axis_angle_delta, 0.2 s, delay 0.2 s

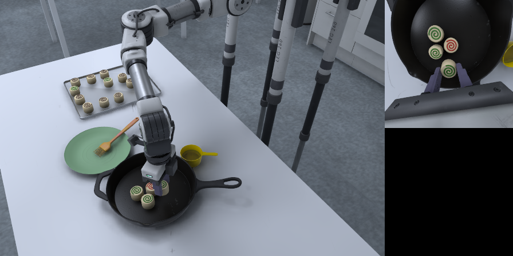R 705 361 830, -1 0 -100, -78 -62 1, 36. Base. Camera 921 905 1590, -37 -63 -68, -87 50 0

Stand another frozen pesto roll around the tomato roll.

position: 0.0 -0.1 -1.5; rotation: 0.72 -0.57 -0.38 0.1; gripper: 3.6
